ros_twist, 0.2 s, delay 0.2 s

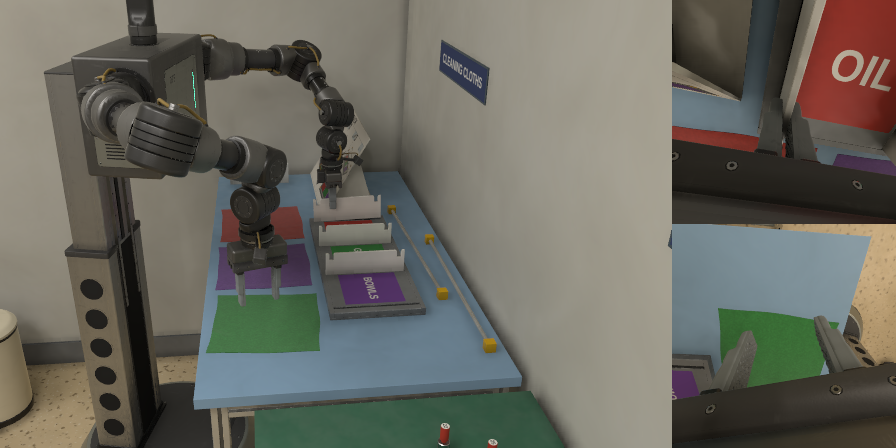R 391 -370 974, -1 0 -100, -86 -51 1, 60. L 449 368 875, 2 1 -100, 23 -97 0, 5. Base. Camera 680 -1509 1662, -11 91 -41, 99 12 1

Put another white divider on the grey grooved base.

right_twist: {linear: {x: 0.000, y: 0.000, z: 0.000}, angular: {x: 0.00, y: 0.00, z: 0.00}}
right_gripper: {position: 0.060}
left_twist: {linear: {x: -0.004, y: -0.001, z: -0.018}, angular: {x: -0.02, y: 0.07, z: 0.01}}
left_gripper: {position: 0.000}
cmd_vel: {linear: {x: 0.000, y: 0.000}, angular: {z: 0.00}}
